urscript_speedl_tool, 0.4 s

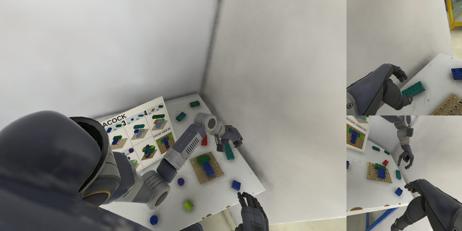R 244 633 63, 10 94 33, 26 -34 90, 96, tips 15 -12 123, 21 106 124, 4 106 125, -13 107 122, -28 104 102. L 269 618 327, 17 99 -3, -98 16 -14, 44, tips 15 -17 124, 24 -76 125, 6 -76 125, -10 -40 64, -21 -39 59. Base. Head 33 50. Camera 711, 0 77 64, 100 0 0

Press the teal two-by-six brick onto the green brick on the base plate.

speedl(in_tool([0.000, 0.000, 0.000, 0.00, 0.00, 0.00]), a=5) # right
rq_move(0) # right
set_thumb([0.000, 0.000, 0.000]) # right
set_index([0.000, 0.000, 0.000]) # right
set_middle([0.000, 0.000, 0.000]) # right
set_ring([0.000, 0.000, 0.000]) # right
set_little([0.000, 0.000, 0.000]) # right
speedl(in_tool([-0.040, -0.049, 0.056, -0.35, 0.19, 0.06]), a=5) # left
rq_move(134) # left
set_thumb([0.000, 0.000, 0.000]) # left
set_index([0.000, 0.000, 0.000]) # left
set_middle([0.000, 0.000, 0.000]) # left
set_ring([0.000, 0.000, 0.003]) # left
set_little([0.000, 0.000, 0.000]) # left
set_base([0.000, 0.000, 0.000])
set_head([0.00, 0.00])
